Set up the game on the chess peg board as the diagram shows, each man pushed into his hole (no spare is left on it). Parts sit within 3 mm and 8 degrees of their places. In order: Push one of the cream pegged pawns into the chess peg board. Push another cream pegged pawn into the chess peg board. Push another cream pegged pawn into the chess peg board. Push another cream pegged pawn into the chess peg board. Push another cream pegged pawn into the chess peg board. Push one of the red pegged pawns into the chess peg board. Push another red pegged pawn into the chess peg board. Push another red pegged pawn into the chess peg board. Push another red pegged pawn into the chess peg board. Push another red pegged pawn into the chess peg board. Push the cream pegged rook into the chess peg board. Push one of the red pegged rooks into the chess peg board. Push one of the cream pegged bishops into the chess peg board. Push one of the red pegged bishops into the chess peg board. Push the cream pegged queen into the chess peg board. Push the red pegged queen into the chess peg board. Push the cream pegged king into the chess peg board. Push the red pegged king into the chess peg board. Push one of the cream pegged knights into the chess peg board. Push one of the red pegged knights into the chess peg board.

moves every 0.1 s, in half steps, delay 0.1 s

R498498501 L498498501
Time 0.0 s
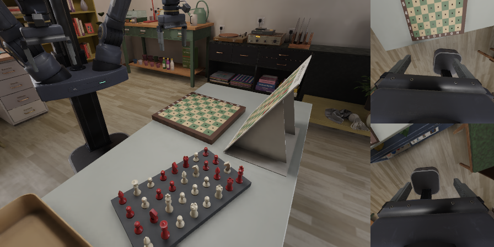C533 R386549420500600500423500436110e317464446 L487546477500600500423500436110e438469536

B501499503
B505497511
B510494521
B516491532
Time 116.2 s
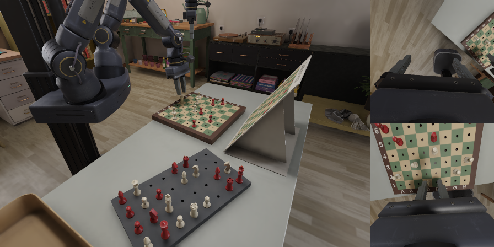C533 R495592454514599490440500420026e444474435 L509546546500600500499500400110e432469547

R504494390
R504496390
R504496390
R504496390
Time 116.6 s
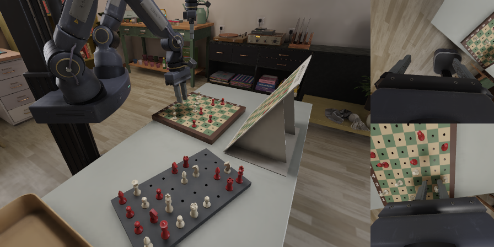C533 R497591431514599490440500420026e444471421 L509546546500600500499500400110e432469547

R504494390
R505494392
R505496392
R504496390
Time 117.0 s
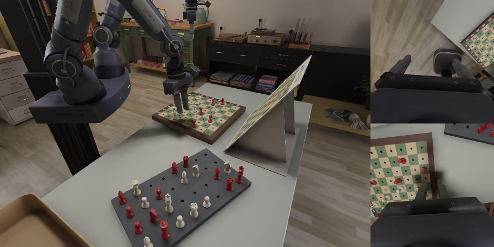C533 R498591410514599490440500420026e442471410 L509546546500600500499500400110e432469547

R505496392
R504494390
R503496393
R503496393
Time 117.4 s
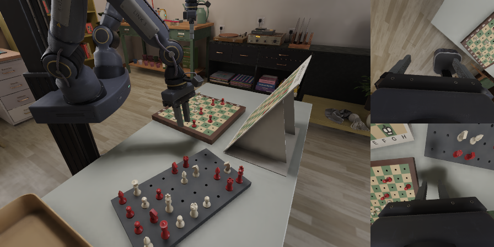C533 R499590387514599490440500420026e440472397 L509546546500600500499500400110e432469547

R506496393
R505500406
R503508427
R501516456
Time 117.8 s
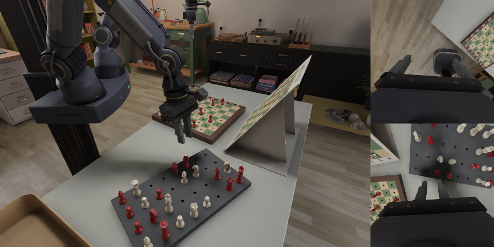C533 R500590365514599490440500420026e439476387 L509546546500600500499500400110e432469547

R499520481
R499514496
hold
hold
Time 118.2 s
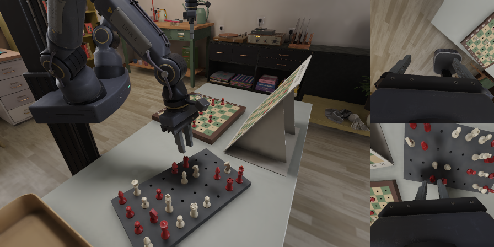C533 R500594361514599490440500420026e441479384 L509546546500600500499500400110e432469547

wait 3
R497500502
R498500504
hold
hold
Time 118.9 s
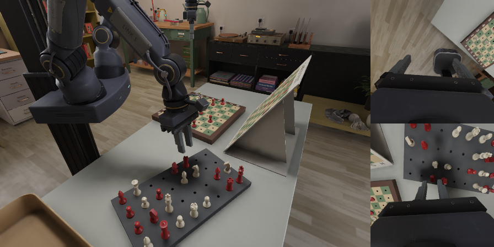C533 R500594361514599490440500420026e441479384 L509546546500600500499500400110e432469547

R497498500
R497500500
R497516500
R499534498
R499548498e525528487
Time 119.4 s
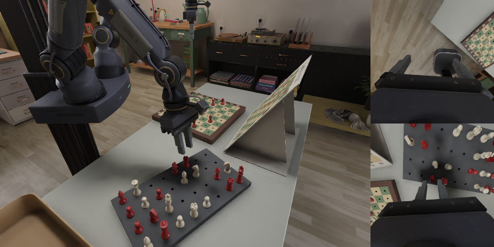C533 R500596361513599490440500420026e441479384 L509546546500600500499500400110e432469547

R500552500e527530486
R498542501
R498522501
R497510500
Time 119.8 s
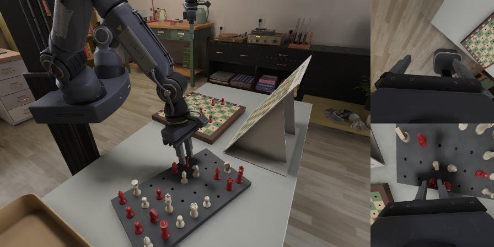C533 R500606361514599490440500420026e447485381 L509546546500600500499500400110e432469547

hold
hold
R498498501500500500474
hold
hold
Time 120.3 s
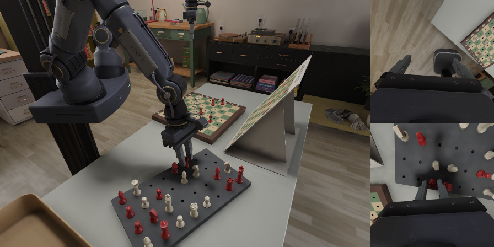C533 R500607361514599490440500420026e448486381 L509546546500600500499500400110e432469547

hold
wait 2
R497496500
R497484500
R500472503
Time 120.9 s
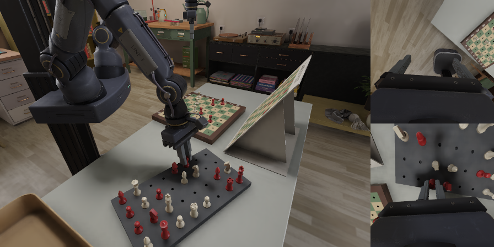C533 R500606361513599490440500420015e447486381 L509546546500600500499500400110e432469547

R510460522
R523458543
R541468569
R552482588
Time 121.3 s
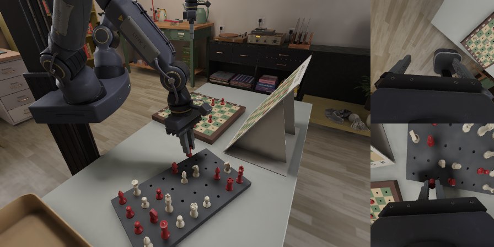C533 R505598369514599490439500420015e446481387 L508546546500600500499500400110e432469547

R554490599
R555490600
R555492596
R556490598
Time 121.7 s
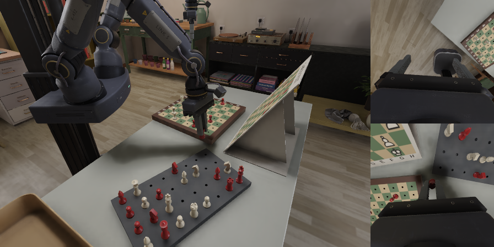C533 R517596390513599489439500420015e454483400 L509546546500600500499500400110e432469547

R555490596
R556490598500500497500
R555492596
R552494593
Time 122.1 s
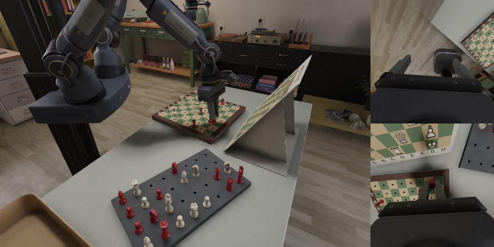C533 R528595409514598489439500421015e459486409 L509546546500600500499500400110e432469547

R543506575
R531518554
R514522527
R503518508
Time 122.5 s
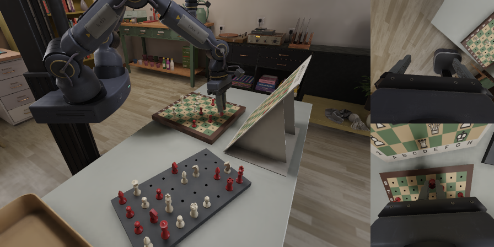C533 R537598424514598489439500421015e466493420 L509546546500600500499500400110e432469547

hold
hold
R499500498
hold
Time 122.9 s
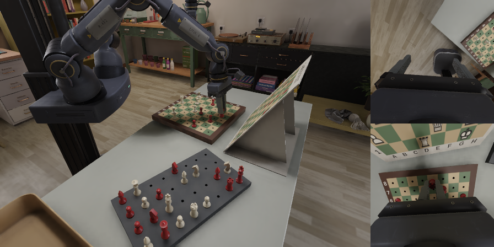C533 R537599424514598489439500420015e466494420 L509546546500600500499500400110e432469547

R497500500
R496508498
R498516497
R498520497
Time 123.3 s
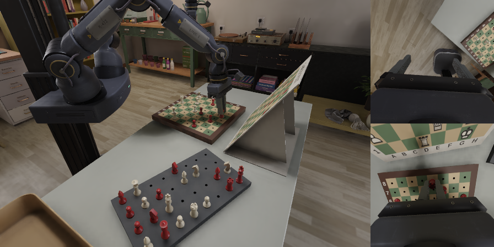C533 R537600423514598489439500420015e467494420 L509546546500600500499500400110e432469547

R499516498
R499516498
R499518498
R499524498
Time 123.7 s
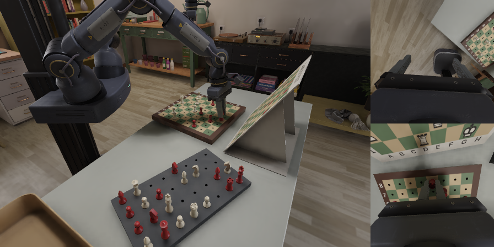C533 R537604423514598489439500420015e468497420 L508546546500600500499500400110e432469547

R499526498
hold
R498526497
hold
hold
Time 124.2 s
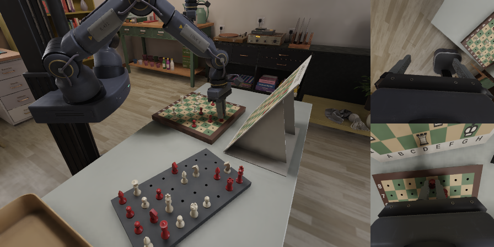C533 R537604423514598489439500420015e469497420 L508546546500600500499500400110e433469547

R499514498
R499506498500498500511
R497504500
hold
hold
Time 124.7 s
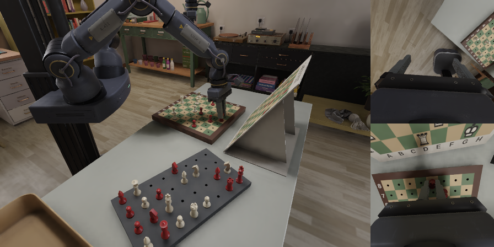C533 R537604423514598489440500420015e468497420 L509546546500600500499500400110e432469547

hold
hold
R499494498
R499484498
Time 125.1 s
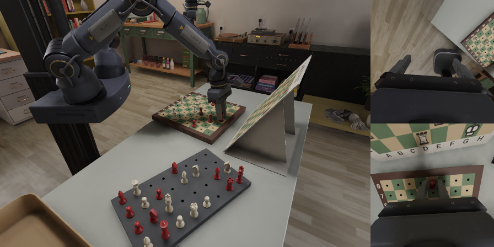C533 R537605423514598489440500420026e469497420 L509546546500600500499500400110e432469547

R499472498
R495454493
R489442481
R476452451
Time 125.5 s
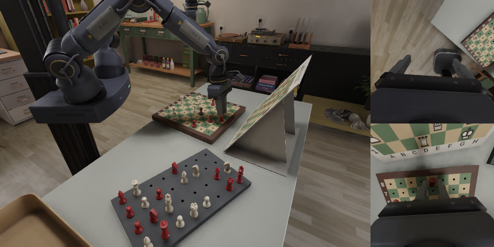C533 R537598422515598489440500420026e465492418 L509546546500600500499500400110e432469547

R461470423
R454486410
R454492410501502502497
R454494406
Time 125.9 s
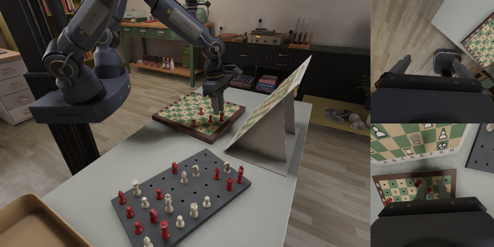C533 R530592409515598489440500420026e460486411 L509546546500600500499500400110e432469547

R454496406500500500500e470484440
R454496410e468486444
R454494410
R452494407
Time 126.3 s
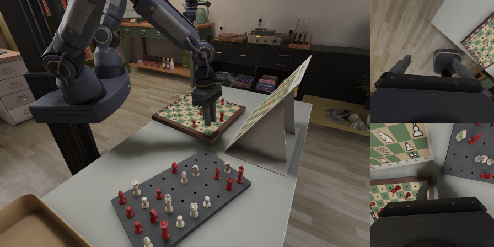C533 R519591387514598490440500420023e451481396 L509546546500600500499500400110e432469547

R453494408
R454494410
R456494409
R453496408
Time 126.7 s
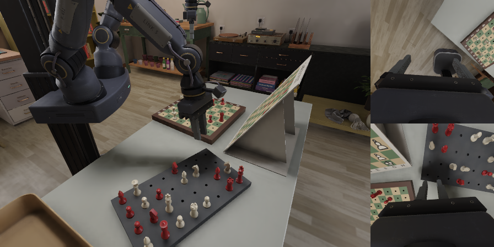C533 R511590369514598490440500420023e445480388 L509546546500600500499500400110e432469547

R455496412
R459500421
R469508439
R481516462
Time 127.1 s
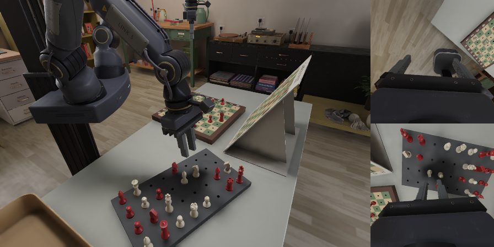C533 R501590350514598490440500420023e439480380 L509546546500600500499500400110e432469547

R491518484
R496512498
R498504501
hold
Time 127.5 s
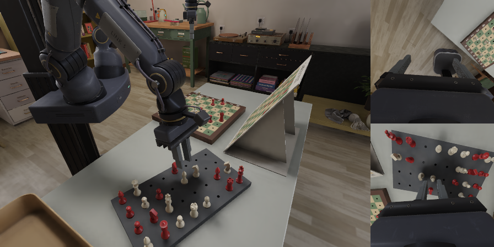C533 R499593345514598490440500420023e439482377 L509546546500600500499500400110e432469547

hold
hold
R497516500
R497536500
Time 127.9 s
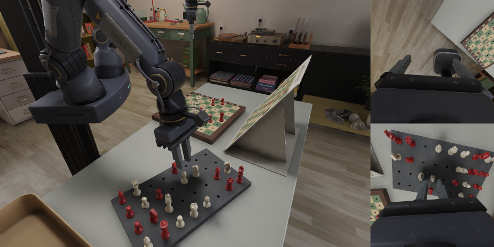C533 R499595345514598489440500420023e440483377 L509546546500600500499500400110e432469547

R497550500
R497554500
R497542500
R497524500
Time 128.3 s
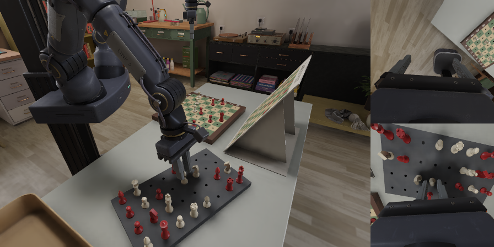C533 R499605345514599490440500420023e444487375 L509546546500600500499500400110e432469547

R498508501
hold
R498498501
R497498500500500500477
hold
R498498501
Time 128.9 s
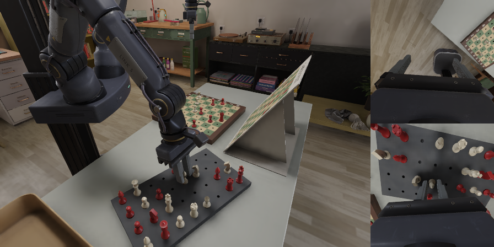C533 R499607345514598490440500420023e445489374 L509546546500600500499500400110e432469547

hold
hold
hold
R498496501
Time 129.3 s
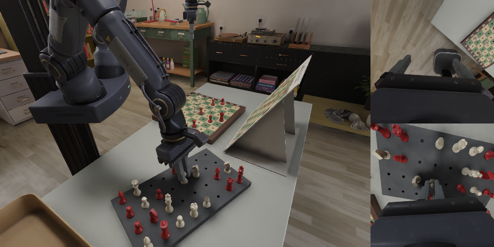C533 R499607345514598490440500420012e445489374 L509546546500600500499500400110e432469547

R498486501
R498470501
R499448508
R503432522
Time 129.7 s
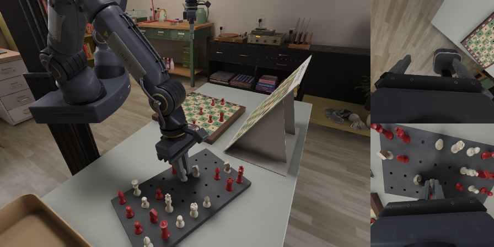C533 R499603345514598490440500420011e444488375 L509546545500600500499500400110e432469547

R507436556
R512454587
R516476606
R516488613
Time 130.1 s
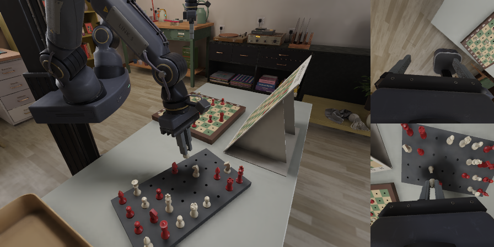C533 R501591362514598489440500420011e440478385 L509546546500600500499500400110e432469547

R516494613
R516496613
R516496613e518494551
R516496613
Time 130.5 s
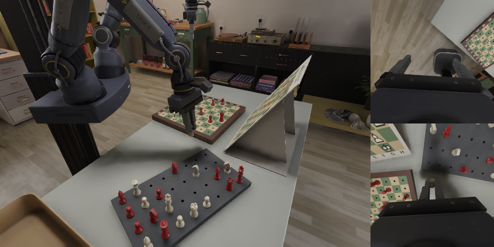C533 R505590383514598489440500420011e443475394 L509546546500600500499500400110e432469547

R517496612
R516496611
R515494609
R515494612
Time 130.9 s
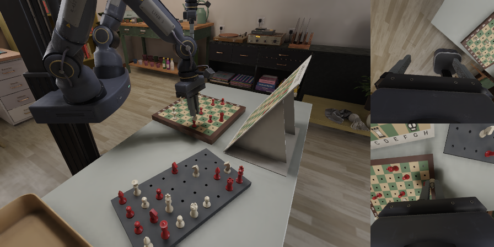C533 R509589410514598489440500420011e447475410 L509546546500600500499500400110e432469547

R516496613
R515496609
R516496611
R515494612
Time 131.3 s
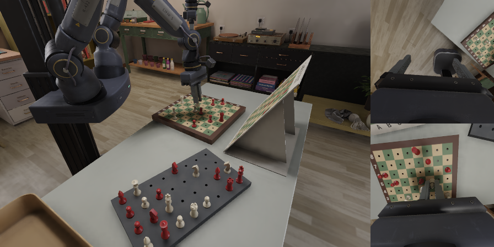C533 R513589431514598489440500420011e450476420 L509546546500600500499500400110e432469547

R516494613
R517498608
R515508609
R515520602
